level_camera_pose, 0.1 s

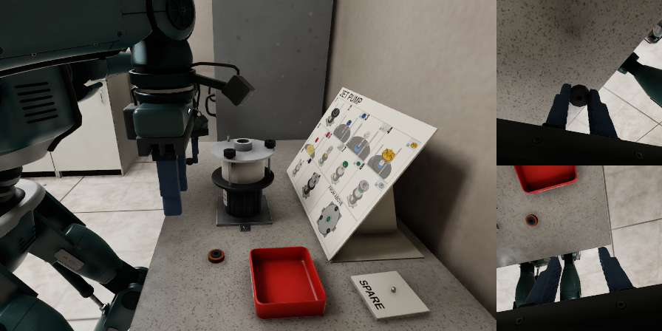R -92 187 343, 0 100 1, 8 1 -100, 50. L -170 337 821, 0 100 1, -90 1 -44, 23. Base. Camera 404, 0 40 92, 100 0 0
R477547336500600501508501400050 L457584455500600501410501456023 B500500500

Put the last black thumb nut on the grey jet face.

L459572454500600500439500420000
